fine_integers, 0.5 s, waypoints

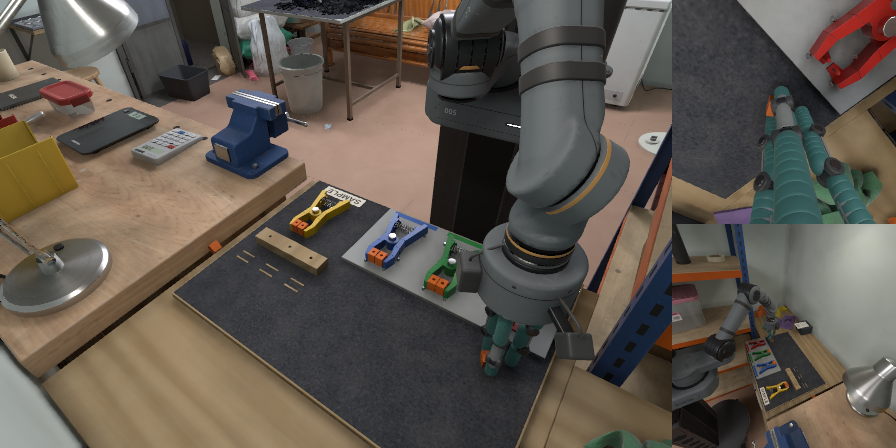R 553 235 29, -1 0 -100, -100 3 1, 22. Base. Camera 902 260 529, -59 -48 -65, -59 81 -7
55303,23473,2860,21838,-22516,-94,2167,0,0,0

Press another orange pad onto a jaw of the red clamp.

55351,23300,4491,22039,-22715,-2579,931,2,-7,0
